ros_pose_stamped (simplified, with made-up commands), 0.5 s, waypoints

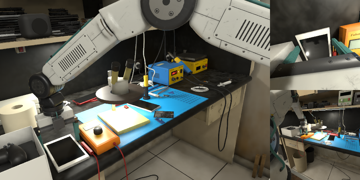R 900 363 14, -1 0 -100, -7 -100 0, 110. Camera 269 539 420, 72 -60 -35, -66 -75 -5
pose: {position: {x: 0.8999, y: 0.3631, z: 0.0139}, orientation: {x: -0.999, y: 0.037, z: 0.003, w: 0.000}}
gripper: {position: 0.1099}

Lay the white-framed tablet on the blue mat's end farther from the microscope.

pose: {position: {x: 0.8999, y: 0.3635, z: 0.0234}, orientation: {x: -0.999, y: 0.037, z: 0.003, w: 0.001}}
gripper: {position: 0.0879}
